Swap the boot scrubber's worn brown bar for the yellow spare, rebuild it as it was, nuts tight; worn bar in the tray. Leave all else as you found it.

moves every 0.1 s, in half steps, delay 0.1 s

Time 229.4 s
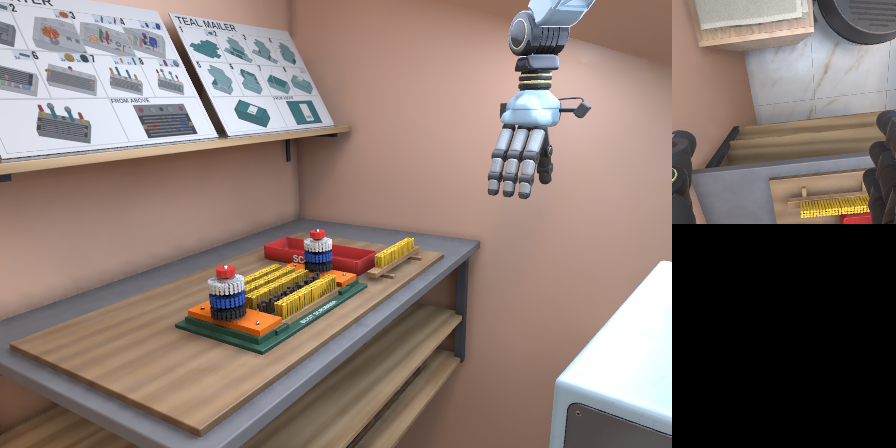C514 R595542504499600501432500426152t500408676i530590678m500590678r470590678e613412407

hold
Ri500503499r500503499
Ri500513494r500513494
Ri500520490r500520490
Ri500527483r500527483
Ri500521485r500521485
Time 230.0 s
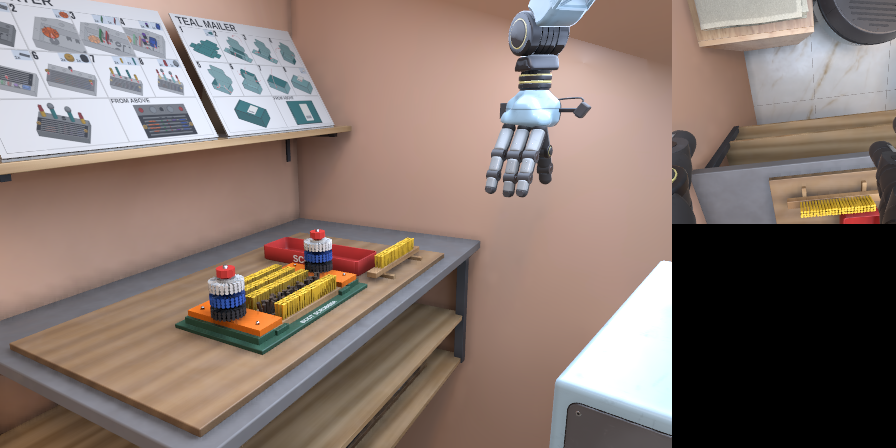C514 R595542504499600501432500426152t500408676i530606671m500590678r470606671e613412407

Ri500514489r500514489
Ri500507494r500507494
hold
hold
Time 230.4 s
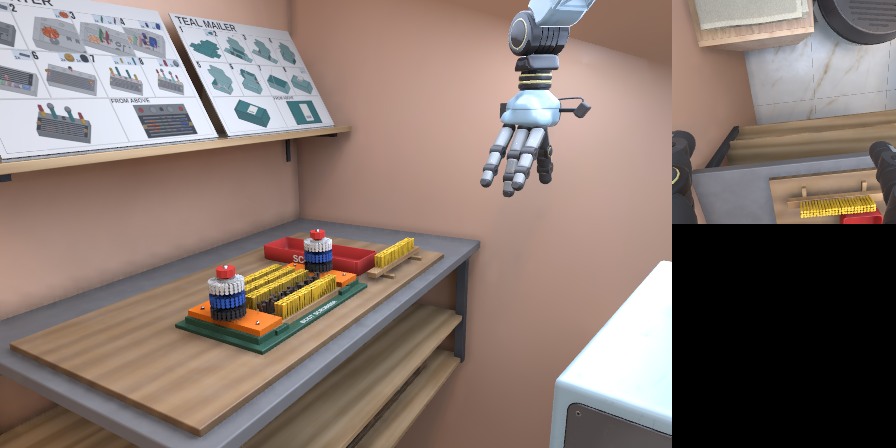C514 R595542504499600501432500426152t500407676i530624658m500590678r470624658e613412407

R484498493500510500500t500504500m500497500
R458496481500524500500t500507500m500493500
R429492468500538500500t500510500m500490500
R411490460500550500500t500510499m500490499
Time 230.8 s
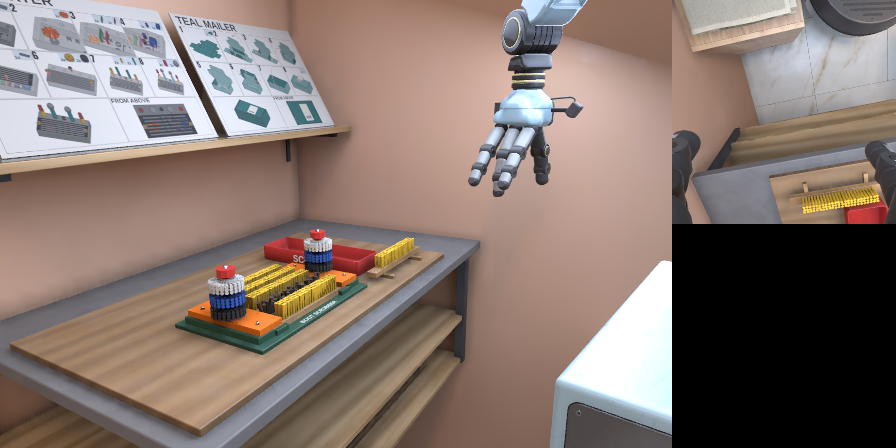C514 R586541501499600501421500438145t500414676i530624657m500583679r470624657e609410405

R401490458500556500500t500510499m500490499
R397490456500558500500t500508500m500490500
R397490456500558500500t500507500m500490500
R400490455500556500500t500506500m500489500
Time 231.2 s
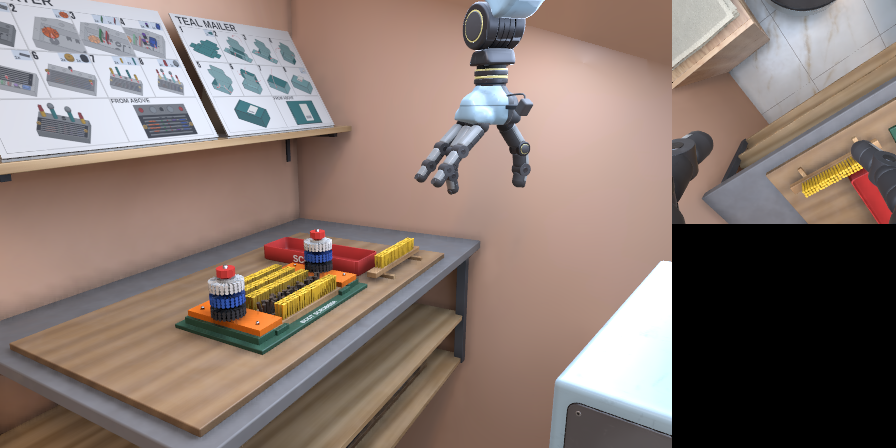C514 R565539491500600501403500477121t500425676i530624657m500570678r470624657e598407399

R399490457499556502500t500507500m500489500
R397490456499558502500t500507500m500489500
R397490456499558502500t500508500m500489500
R399490457500558500500t500508500m500489500
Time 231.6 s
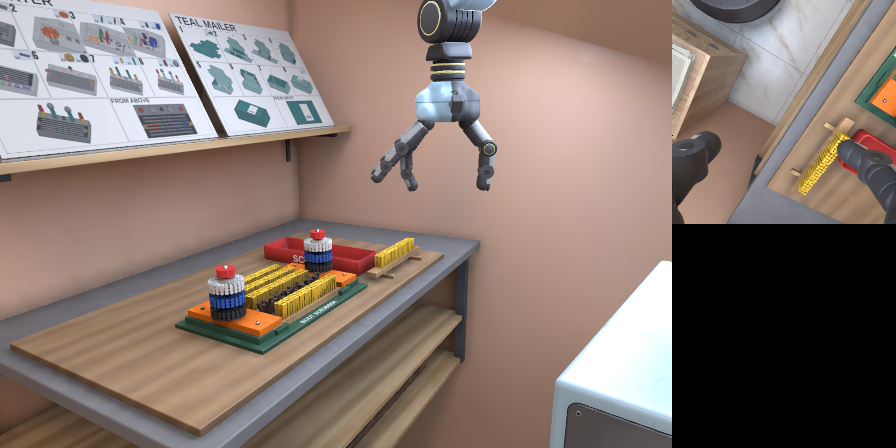C514 R543537481500600501402500520100t500433676i530624657m500556678r470624657e590406395

R399490457500556500500t500509499m500489500
R399490457499556502500t500509499m500488500
R399490457499558502500t500509500m500489500
R399490457499558502500t500509500m500495500
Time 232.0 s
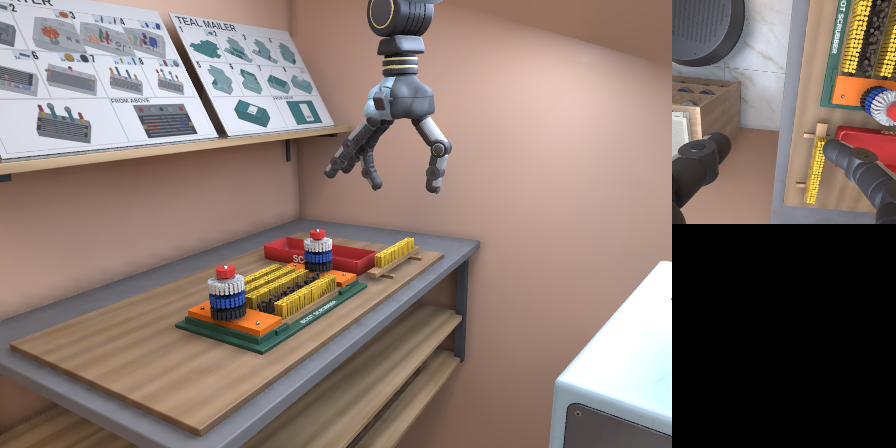C514 R521535472500600501419500559077t500442676i530624657m500542678r470624657e582406394

R397492456499558502500t500509500m500496500e468506503
R397490456500558500500t500510500e466508507
R399490457500558500500t500511500
R397490456502556501500t500501500m500498500
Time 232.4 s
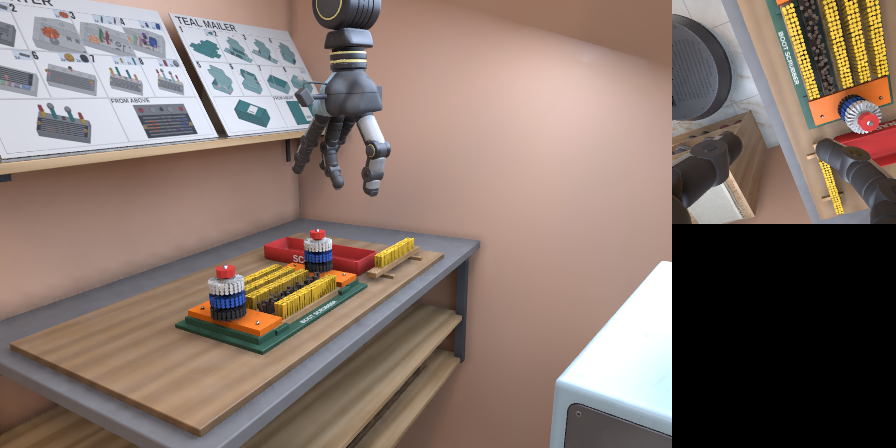C514 R502533463501600500447500585064t500451676i530624657m500539678r470624657e576407394

R400492455501556503500t500509499i500497503m500482497r500497503
R399492457499558502500t500502500i500501500m500499500r500501500
R399490457500558500500t500505500
R397490456500558500500i500501499r500501499
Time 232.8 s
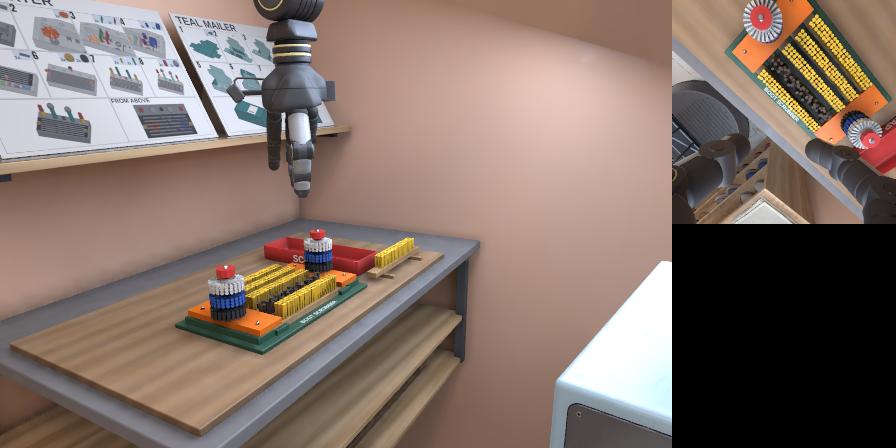C514 R480531453500600500488500599051t500457676i530625657m500532677r470625657e566409395

R399498457502556501500
R404514459501554503500m500502500
R419542466501544503500i500502498r500502498
R443570475501532503500
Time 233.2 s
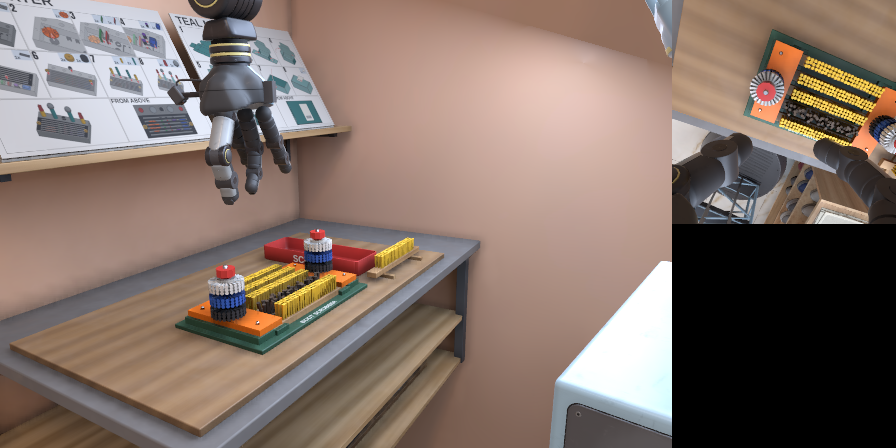C514 R459533444500600500528500596055t500459676i530623659m500538678r470623659e553414395

R469580486500518500500
R489572495500508500500i500503497r500503497
R498548499
R502520501
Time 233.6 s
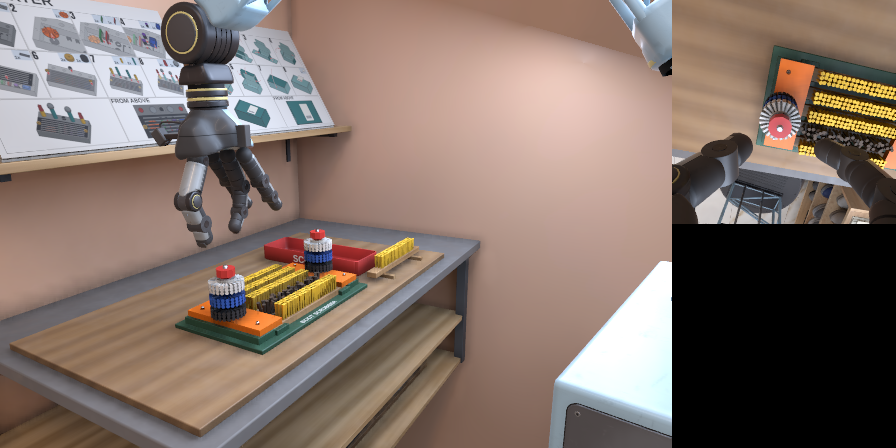C514 R453548441501600500540500592055t500459676i530623659m500538678r470622659e542420398

R502502501
hold
Ri500502498r500502498
R503510499t500504500m500496500e503502508
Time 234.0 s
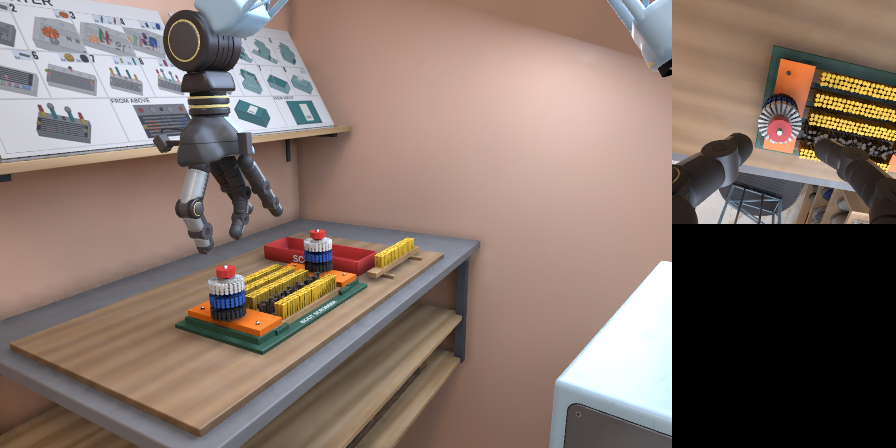C514 R453550441501600500540500592055t500459676i530622659m500538678r470622659e541420398

R503526497t500505500m500495500
R503538497i500503497m500495500r500503497
R501540494499500502500t500505500m500495500
R503540493t500505500m500495500
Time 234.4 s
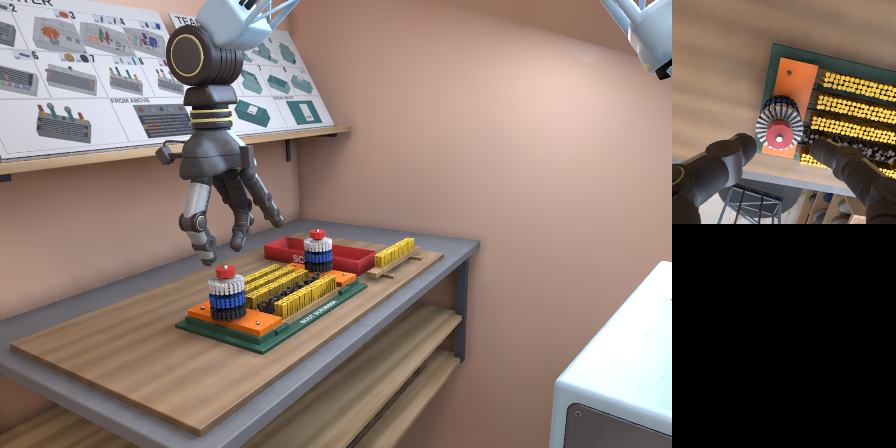C514 R453557440500600500540500592045t500464676i530621660m500533678r470621660e540422400

R504538495t500505500m500495500
R503528497500498500500t500505500m500495500
R501514498500496500500t500505500m500495500
R500502500500494500500t500505500m500495500
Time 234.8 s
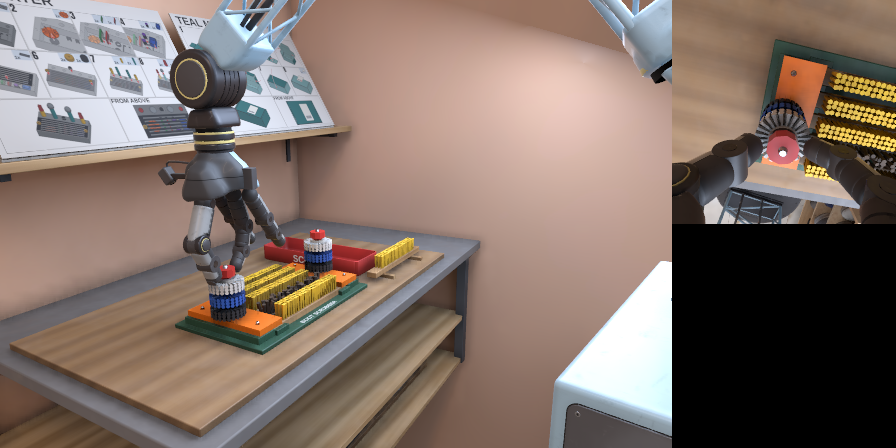C514 R454562440500600500539500592035t500469676i530621660m500527678r470621660e538424401

R500498500500492500500t500505500m500495500
R500498500500486500500t500505500m500495500
R502500501500478500500t500501500m500495500
R502500501500468500500t500502500m500496499
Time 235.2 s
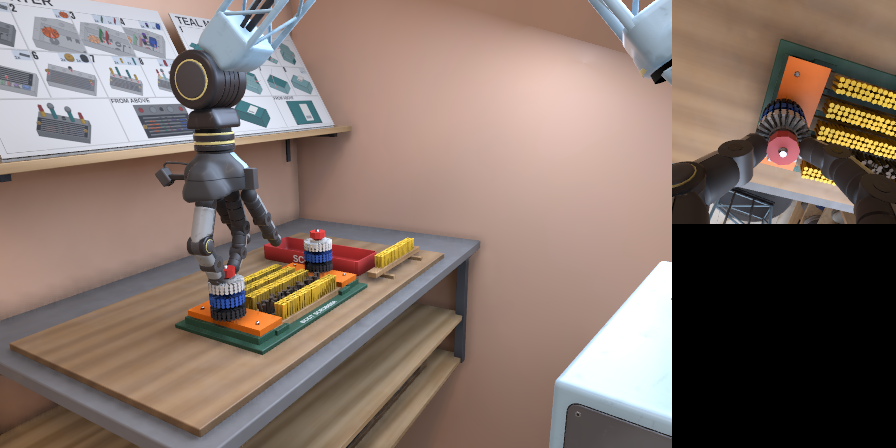C514 R454562440500600500528500596025t500474676i530621660m500522678r470621660e538424402

R500500500500458500500t500506498i500501499m500490496r500501499
R500500500500440500500t500511496i500497503m500485494r500497503
R500500500499418502500t500511496i500493505m500484494r500493505e518506532
R500498500497406501500t500512496i500492506m500483494r500492506
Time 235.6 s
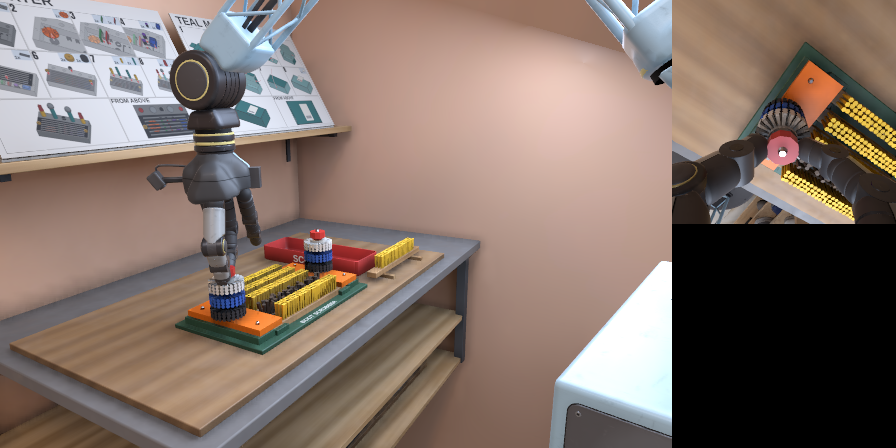C514 R454563440500600500493500600022t500475675i530618663m500521678r470618663e540425405

R500498500498404499500i500492506r500492506
R498500499500406500500i500492505r500492505
R500498500500436500500i500494504e516508529
R500498500500474500500
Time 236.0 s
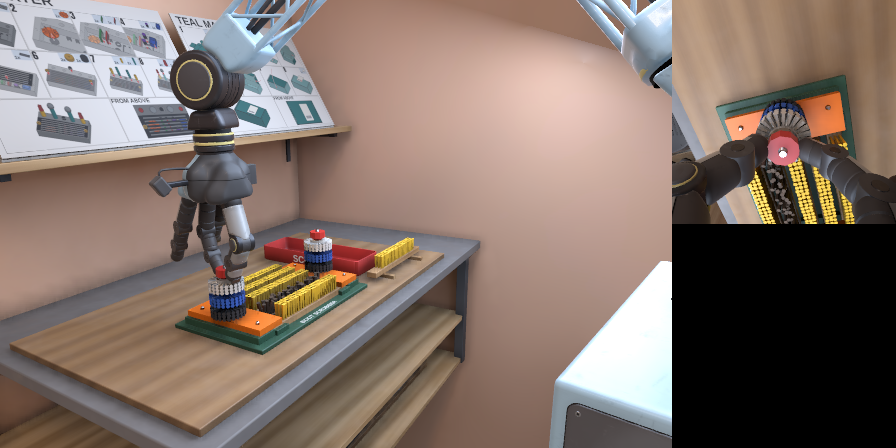C514 R454563440500600500431500572022t500475675i530608670m500521678r470608670e544426412

Ri500495503r500494503
Ri500496502r500493504
Rt500509497i500498501m500486495
R496498505t500504499i500502499m500494498r500501500
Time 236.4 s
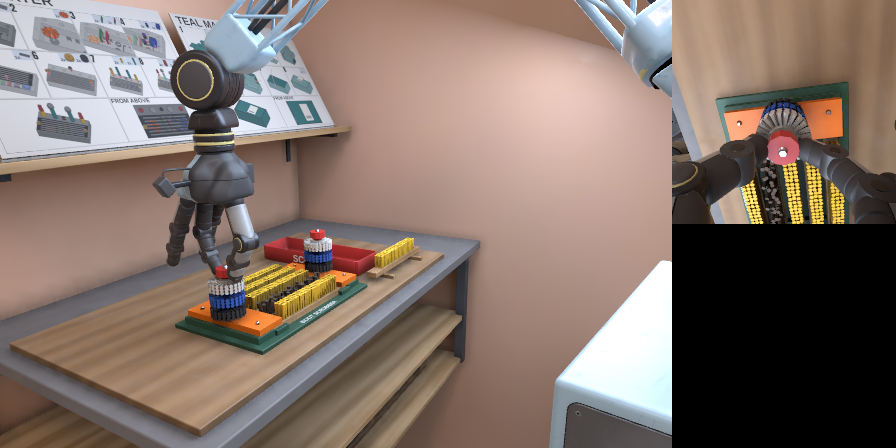C514 R453563440500600500427500568022t500475675i530603673m500521678r470600674e545427414

R491498511t500499500i500503498m500501500r500505497
R495498526
R501498542t500502499
R497500551499500502500t500504498m500502500
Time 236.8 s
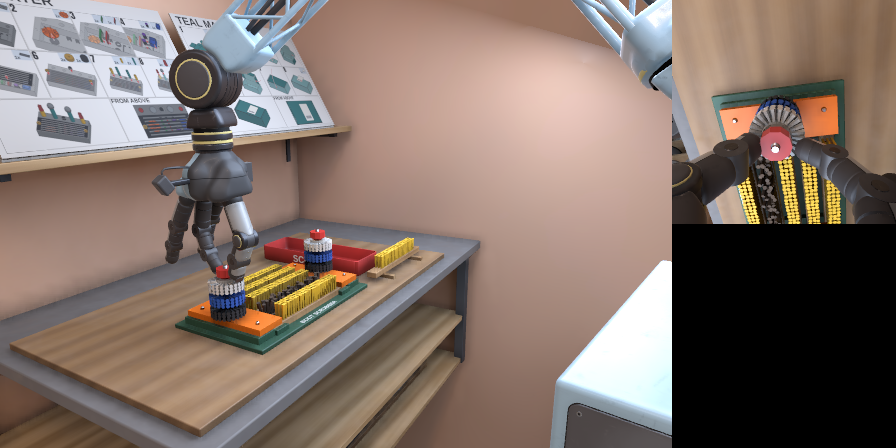C514 R453562442500600500427500568030t500467677i530605671m500521677r470604672e544428415

R482500549t500505498m500503500
R463500534t500503498i500505497m500507500r500505497
R453500516i500512492r500512492
R450500493t500500499i500514490r500515490
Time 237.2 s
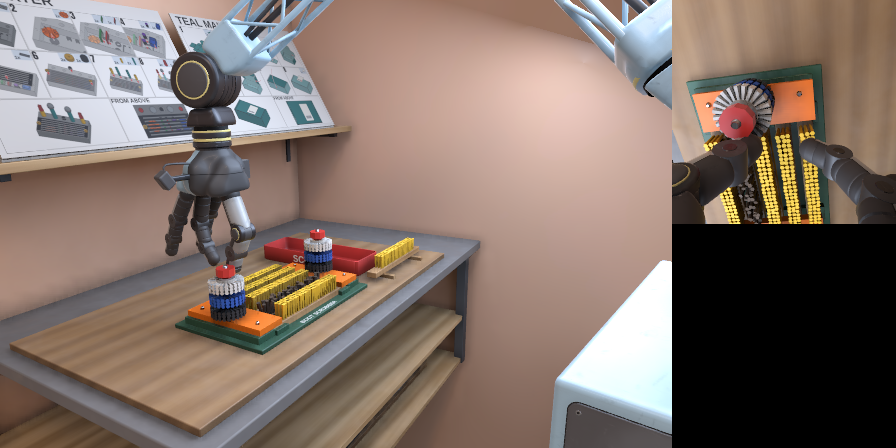C514 R447562452500600500427500568034t500469675i530611668m500527678r470610668e541433420

R458502470t500499500i500512491m500502500r500513490
R478500457i500508493r500508493
R500500452t500497501r500505496
R521500457t500495501
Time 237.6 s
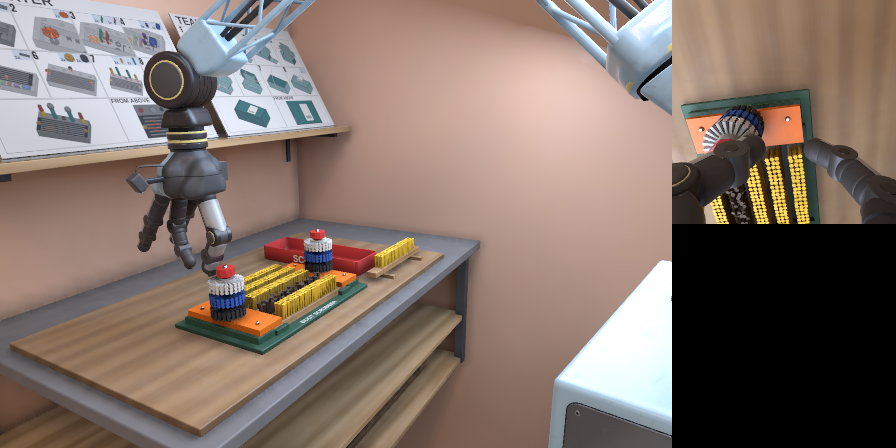C514 R442562445500600500427500568033t500472674i530622659m500529678r470622659e537434418

R538500469t500493502i500502498
R549502489t500491503
R552500512t500490503
R544502535t500493502
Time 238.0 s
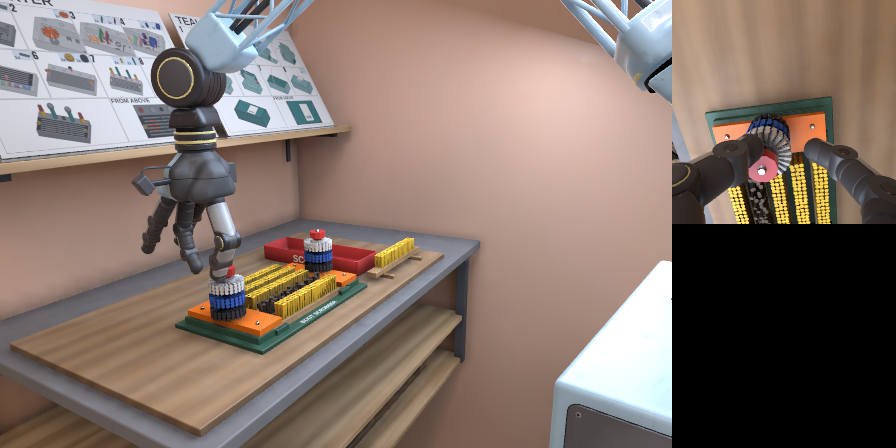C514 R449562440500600500427500569040t500465677i530624657m500529678r470624657e542428414

R528500545r500500499e519504522
R506500544
R487500543t500504499r500501499
R468500532t500505499
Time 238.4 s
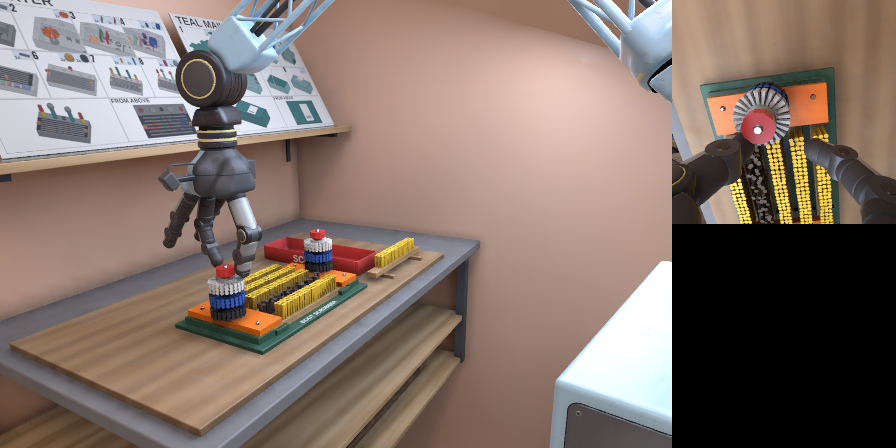C514 R452562449500600500427500568045t500461677i530625657m500529678r470624657e544430418

R455502517t500507498
R450500493t500507498
R456500467t500506499
R476500452
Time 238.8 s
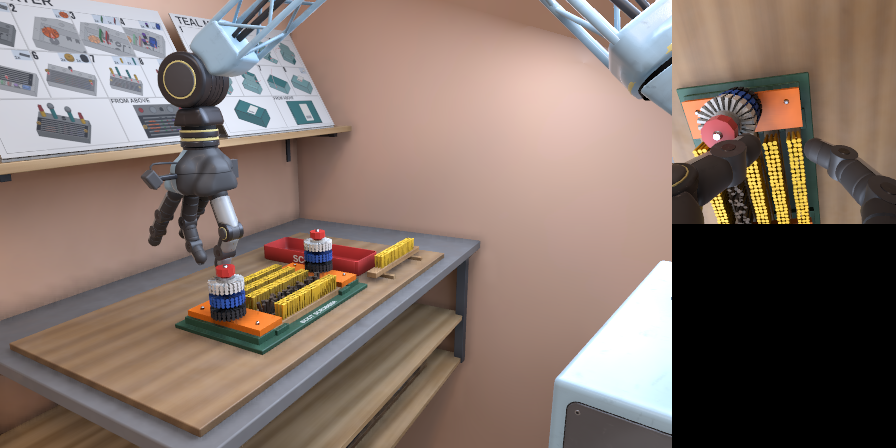C514 R444562450500600499427500568036t500469675i530625657m500529678r470625657e540434420

R499500449
R523500458t500497501
R538500469t500495501
R548502491t500492502
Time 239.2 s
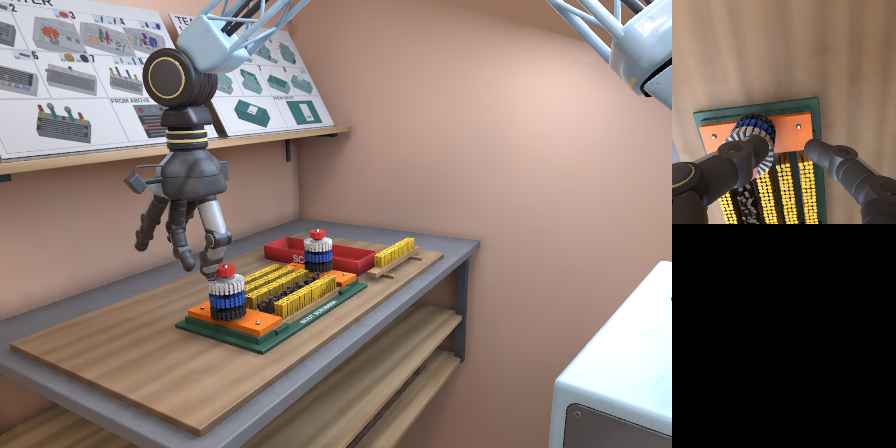C514 R444562440499600500427499568030t500475674i530625657m500529678r470625657e539430415

R552502512t500490502
R546502534t500491502e528492515
R531500549
R507500547
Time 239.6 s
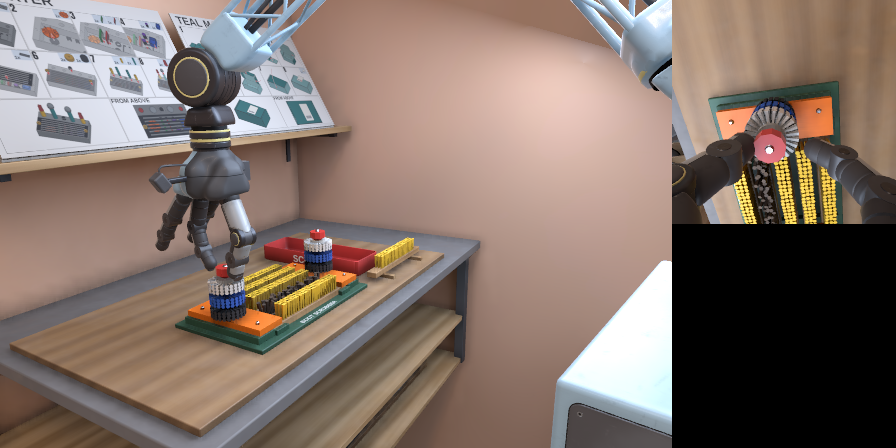C514 R453562445499600500427500569044t500461677i530625657m500529678r470625657e545428416

R486500542t500504499
R468500532t500505499
R456502515t500506499
R451500491t500507499
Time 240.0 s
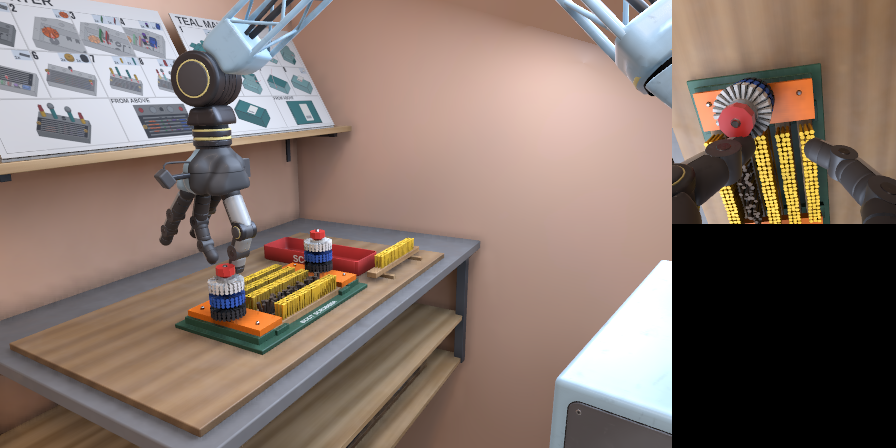C514 R448562452500600500427500568041t500464676i530625657m500529678r470625657e541433420

R456500467t500505499
R476500452
R499500449
R522500460
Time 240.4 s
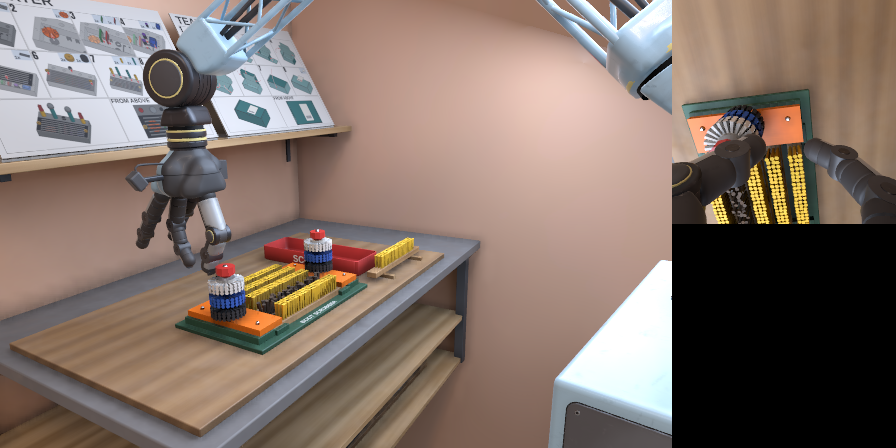C514 R442561444500600500427500568033t500472675i530625657m500529678r470625657e538433417

R539500472t500495501
R549502489t500492502
R552500510t500490502
R548502535t500491502e529494513
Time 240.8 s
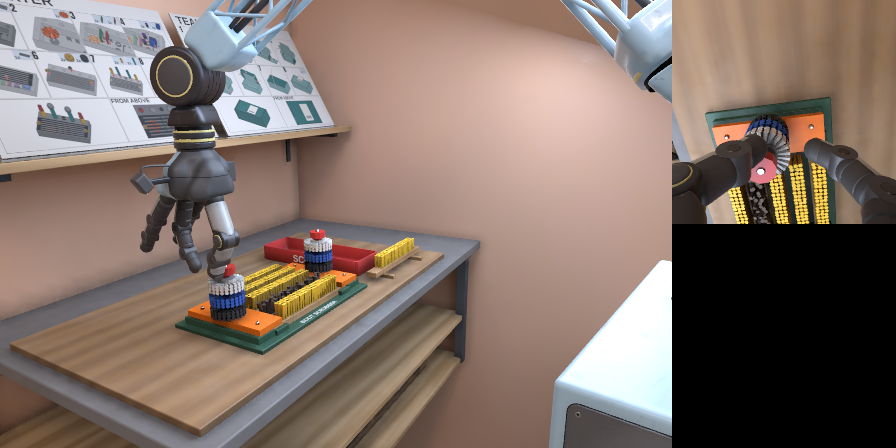C514 R447561439499600500427500568035t500470675i530625657m500529678r470625657e541429414

R531500549t500496501e521504522
R507502547t500501500
R486500540t500503500
R469500530t500505499
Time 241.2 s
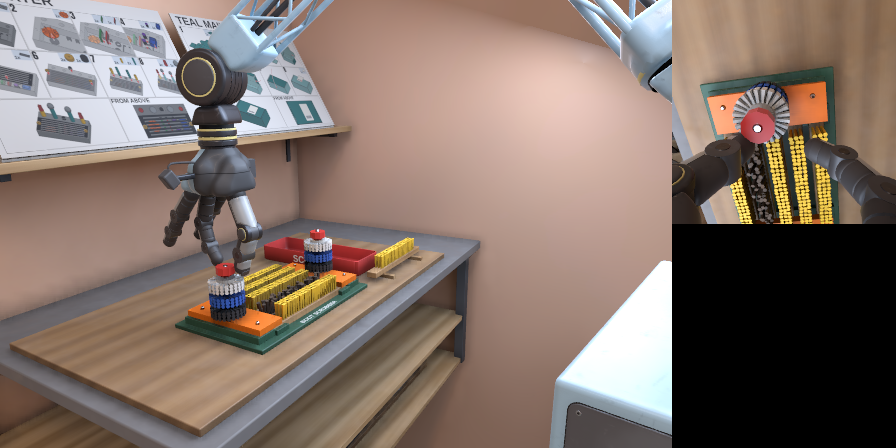C514 R452561448499600500427500569044t500461677i530625657m500529678r470625657e545429417

R455500517t500506499
R450500493t500507499
R456500467t500505499
R476500452t500502500
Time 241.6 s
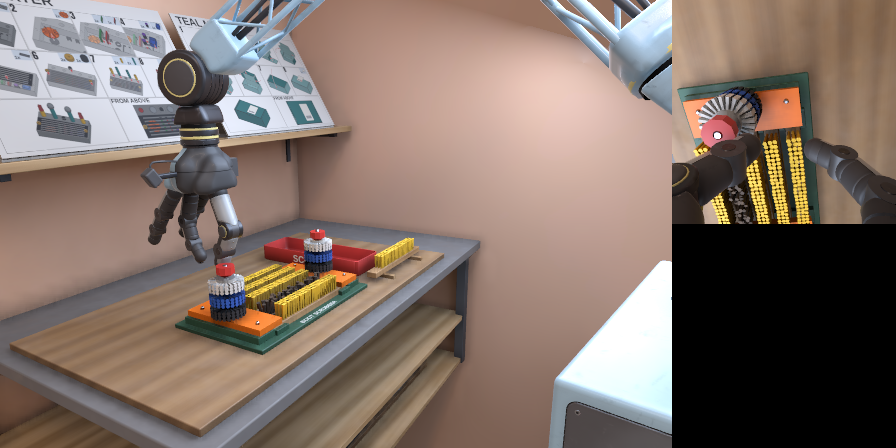C514 R444561451500600499427500568036t500469676i530625657m500529678r470625657e540434420

R499500449
R523500458t500497501
R538500469t500495501
R549502489t500492501
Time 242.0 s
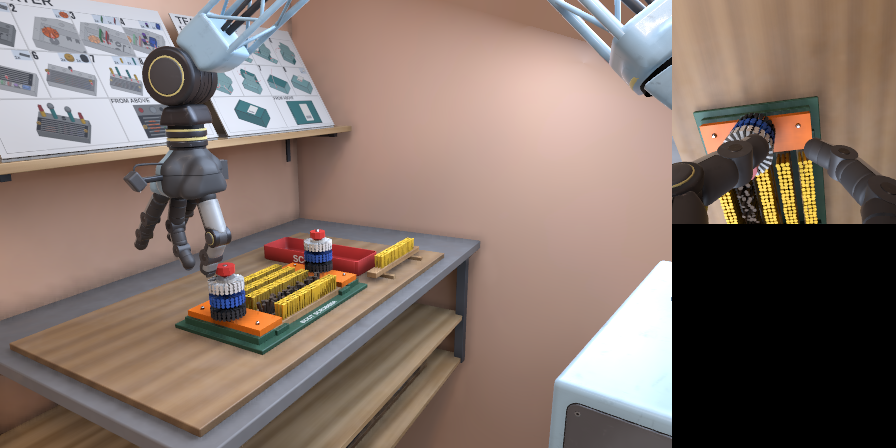C514 R444561440499600500427499568030t500475674i530625657m500529678r470625657e540430414

R552502510t500490502
R548500535t500491502e529492513
R531500549e521502522
R507502547e505512524
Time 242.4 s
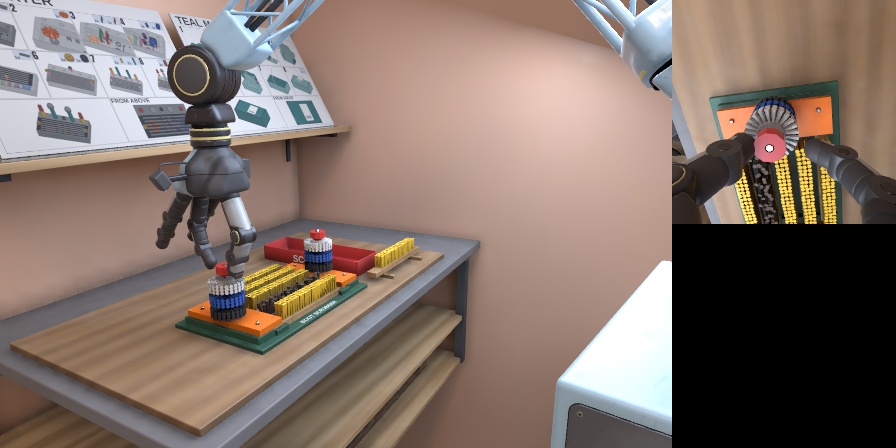C514 R453561445499600500427500569044t500461677i530625657m500529678r470625657e545428416

R486502540t500504499e491520520
R469500530t500505499e479524517
R456500515t500506499e470526513
R450500493t500506499
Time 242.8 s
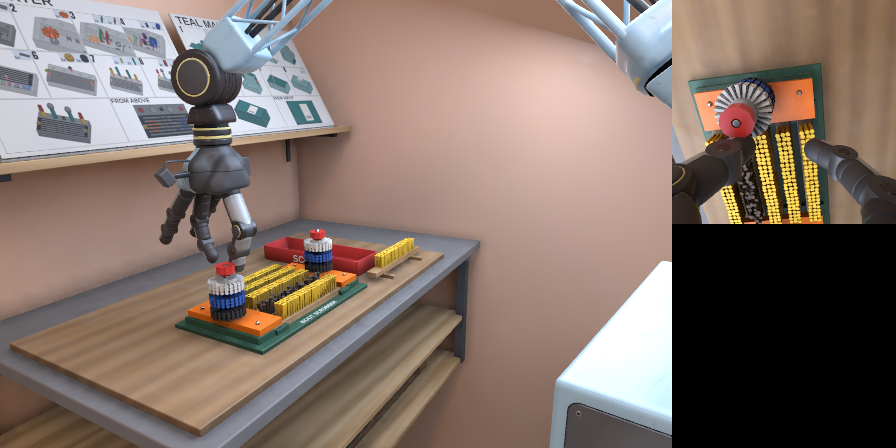C514 R448561452500600500427500568041t500464676i530625657m500529678r470625657e542432420

R455500469t500505499
R476500452
R500500447
R523500458
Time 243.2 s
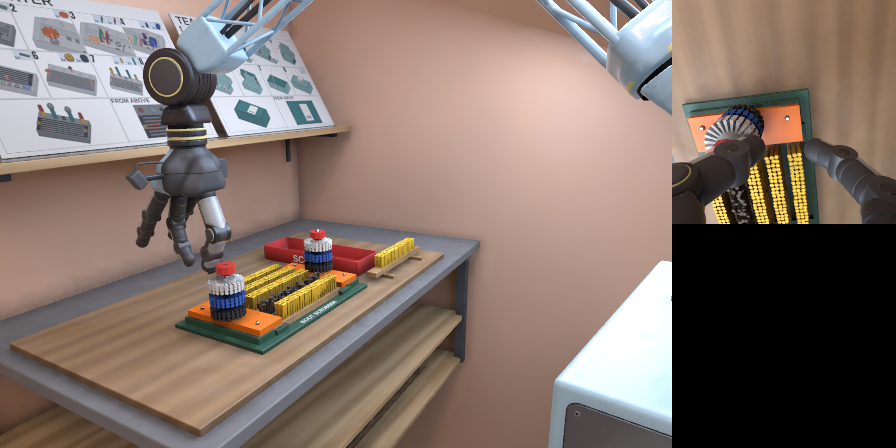C514 R441561445500600500427500568034t500471675i530625657m500529678r470625657e538434418

R539502472t500496501
R548502491t500494502
R551502508t500492502
R543502513t500495501
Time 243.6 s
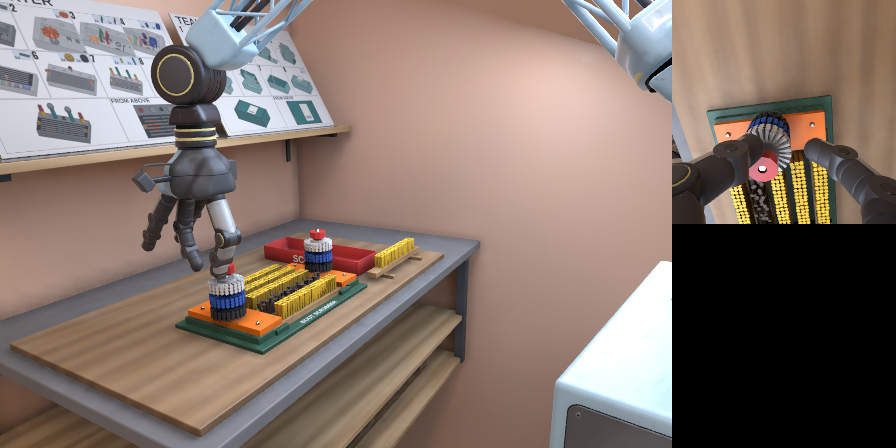C514 R450561440500600500427500569040t500465676i530625657m500529678r470625657e543428414

R527502503
R513504491t500501500
Rt500503500
Rt500504500
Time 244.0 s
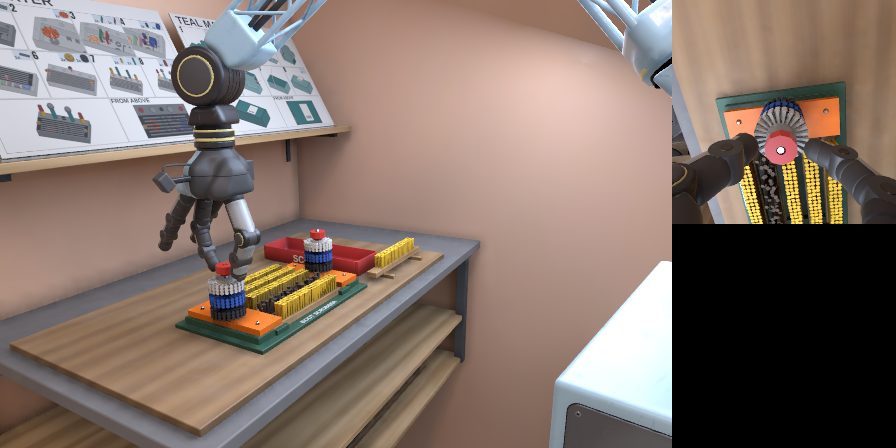C514 R453561440499600500427500569040t500465676i530625657m500529678r470625657e545426413

hold
hold
R500498500500498500500t500504500m500496501
R500498500500496500500t500506500
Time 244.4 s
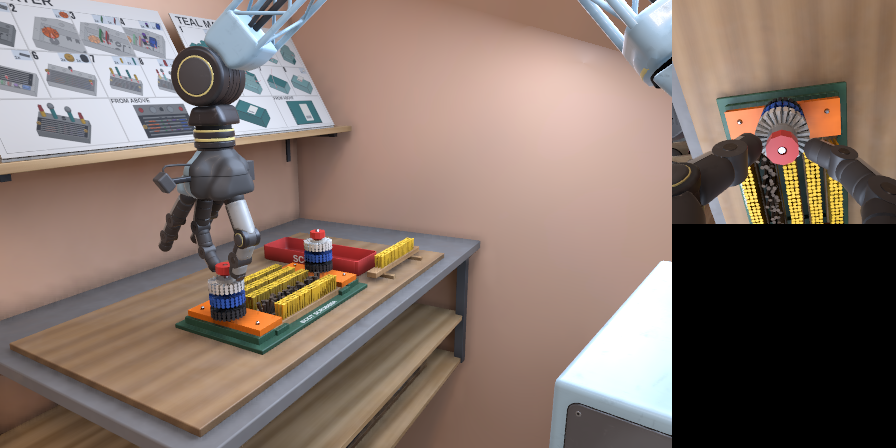C514 R453561440500600500427500568037t500468676i530625657m500529678r470625657e545426413

R500498500500492500500m500495500
R502498501500488500500t500506500m500494500
R500500500500476500500t500501500m500494500
R500500500500462500500m500495500e508508521
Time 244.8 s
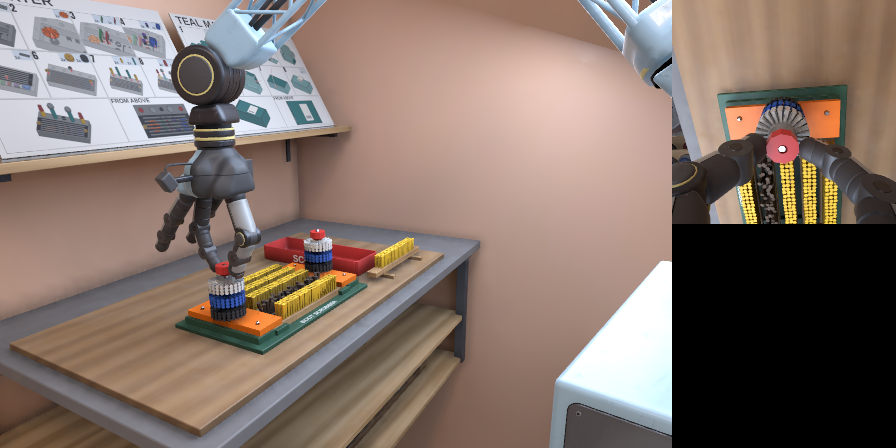C514 R453561440500600500420500560025t500474677i530625657m500522679r470625657e546426414

R499498502500438500500t500504499m500497499
R500498500498416499500t500509497i500495504m500491496r500495504
R501498498498404499500t500513496i500493506m500485494r500493506
R500498500500402500500t500513495i500492506m500482493r500493506
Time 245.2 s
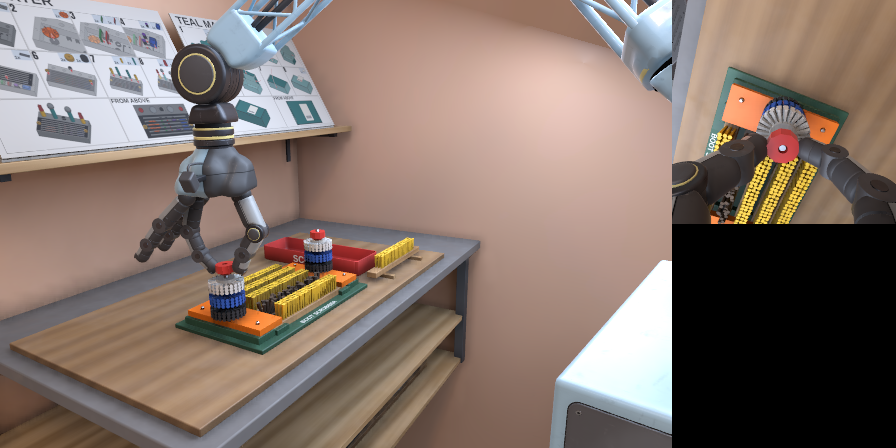C514 R453561440500600500401500516023t500475676i530622659m500521678r470622659e548428419

R500498500500422500500t500513496i500492506r500492506e518518534
R500498500500460500500t500512496i500492506r500492506
Ri500492505r500492506
Ri500492505r500492505
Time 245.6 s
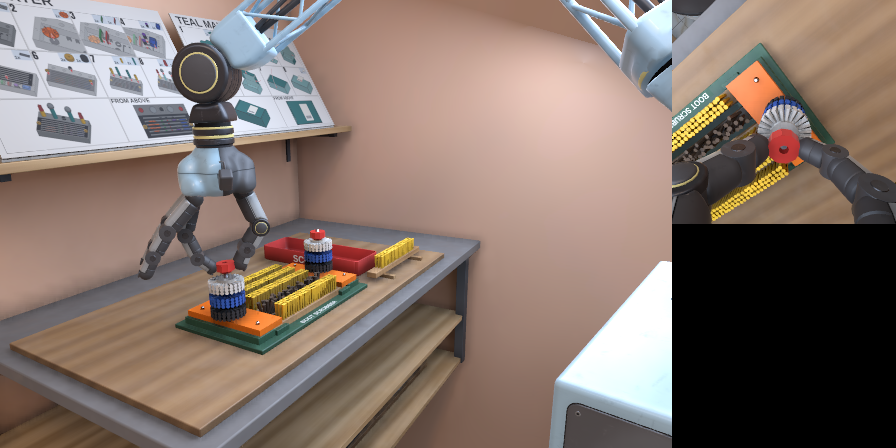C514 R453560440500600500404500470022t500476676i530612666m500521678r470613666e552431425

Ri500492505r500492505
Ri500492505r500492505
R500490500i500492504r500492505
R500474500i500492504
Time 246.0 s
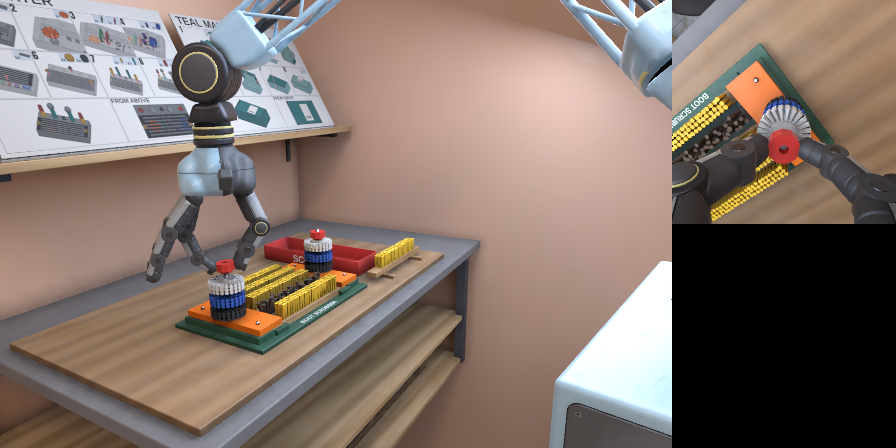C514 R453560440500600500404500471022t500476676i530603672m500521678r470604672e552431425

R500454500i500493503
R501440498
R503448493500506500500
R507476479498518499500
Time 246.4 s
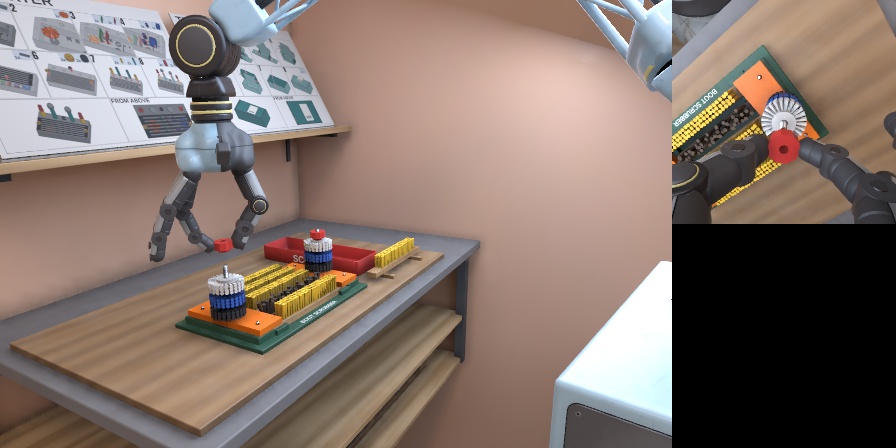C514 R454549439500600500404500473022t500476676i530595676m500521678r470599675e555427421

R510512463500528500500
R513542447500538500500
R519562434501548498500
R521570428500552500500
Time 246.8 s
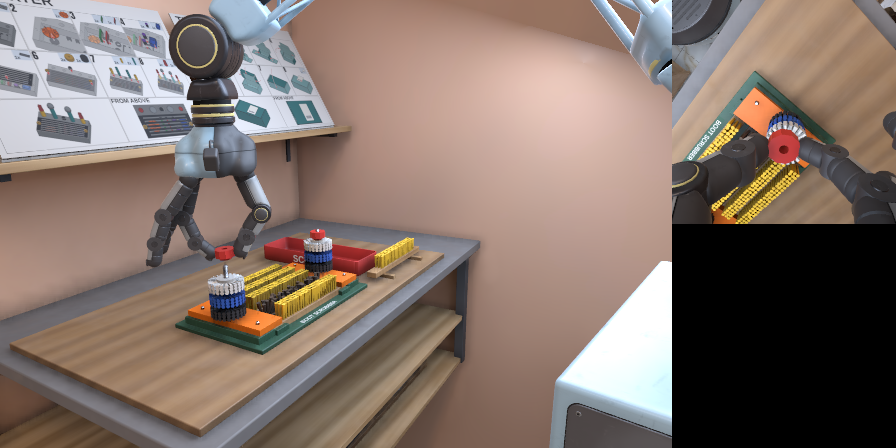C514 R456554431500600500400500495022t500476676i530595676m500521678r470599675e554424417

R520572432500550500500
R520570441500544500500
R514568454500534500500e467510490
R509562469500522500500e469516501
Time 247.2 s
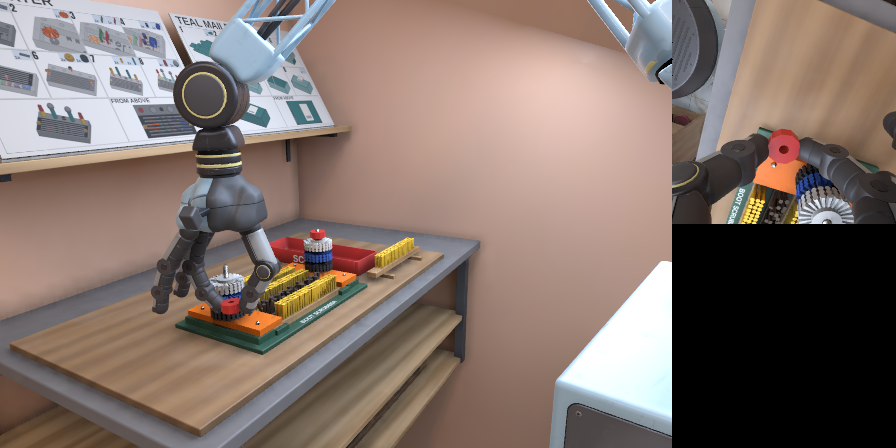C514 R460572416500600500405500532022t500476676i530595676m500521678r470599675e545424410

R505554485499514502500
R503548493
R500540496500502500500
R501536498
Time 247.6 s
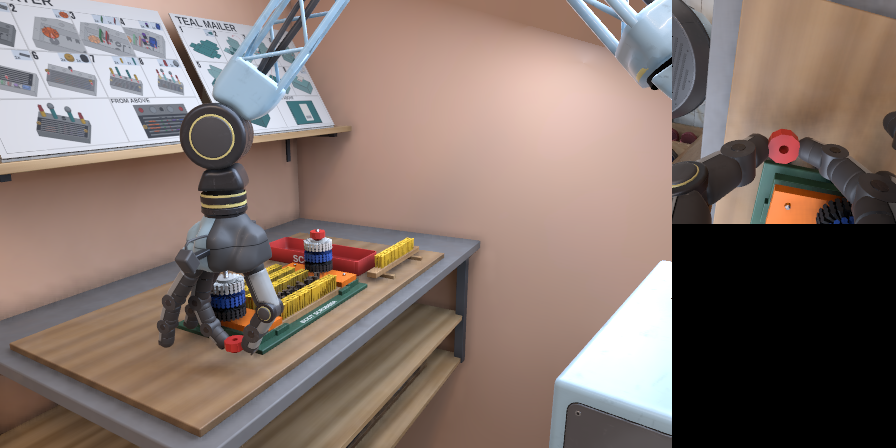C514 R461581414500600500408500539022t500476676i530595676m500521678r470599675e541427411

R500528500
hold
R500502500
hold
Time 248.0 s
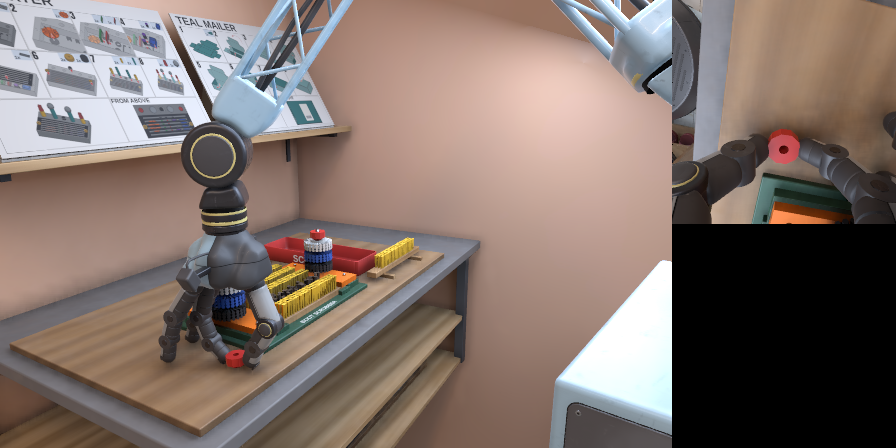C514 R461586414500600500408500539022t500476676i530595676m500521678r470599675e537430412

hold
Rt500506498m500490496
Rt500501500m500499500
Rt500499500m500501500
hold
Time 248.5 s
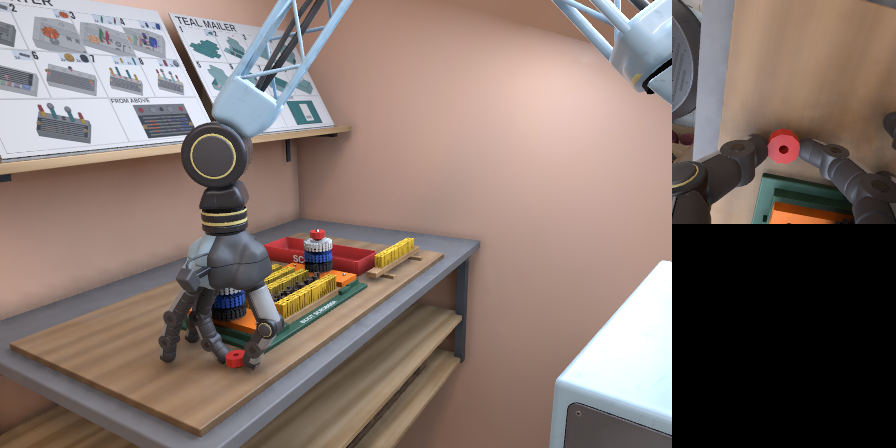C514 R461586414500600500408500539024t500474676i530595676m500522678r470599675e537430412

Rt500499500m500501500
Rm500501500
Rt500495500i500502499m500505500r500502499
R500496500t500491500i500514493m500510500r500513492
R500474500t500486500i500517491m500515500r500515491
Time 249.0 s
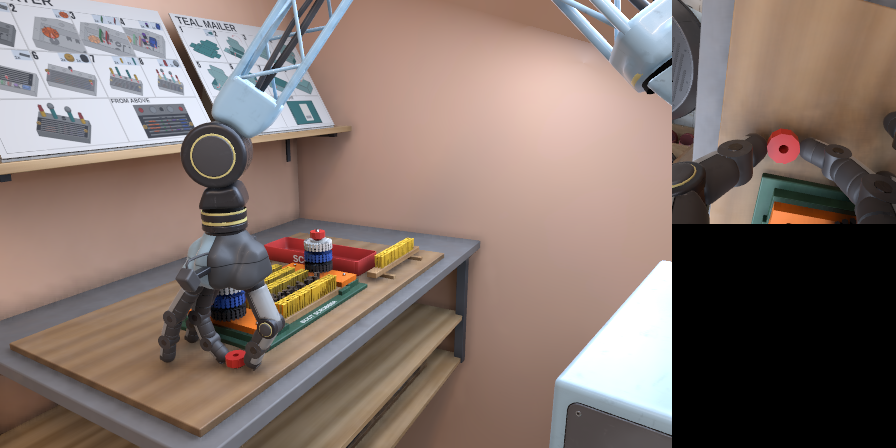C514 R461586414500600500408500539030t500472676i530596675m500525678r470600675e537430412

R500446500t500487500i500520488m500513500r500514490
R502418501t500493500i500517488m500507500r500511491
R501404503500502500500m500502500r500505495
R504400515500510500500i500507494r500507494e556462477
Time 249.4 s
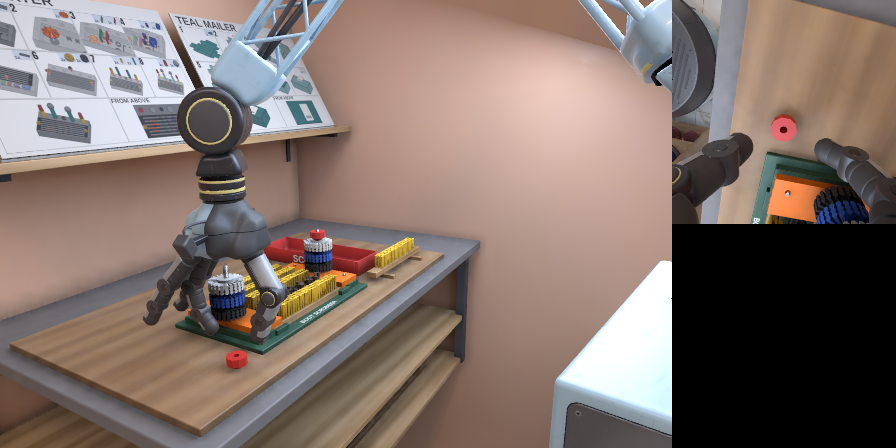C514 R461573414500600500408500539055t500459676i530619661m500538678r470614666e543425409

R510406531500520500500
R520428557498538499500i500502498
R528448578498556499500
R533468594500566500500r500505496
